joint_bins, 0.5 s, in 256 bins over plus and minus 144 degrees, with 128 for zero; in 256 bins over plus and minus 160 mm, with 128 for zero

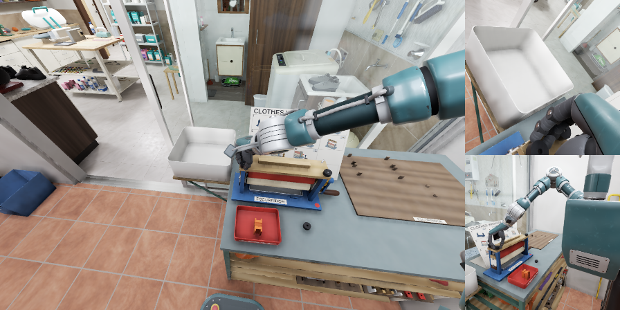R joints 129 22 -136 117 66 -30 79, 503 24 200, 0 1 -100, 85 52 0, 18, tips 16 30 124, 25 62 126, 7 63 125, -10 43 56, -22 42 51. Torso joints 781. Base. Camera 134 9 623, 69 10 -72, 14 -99 0

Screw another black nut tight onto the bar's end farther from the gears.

119 120 141 122 139 88 166 7 128 130 128 128 128 128 128 128 128 128 128 128 128 128 128 127 128 128 128
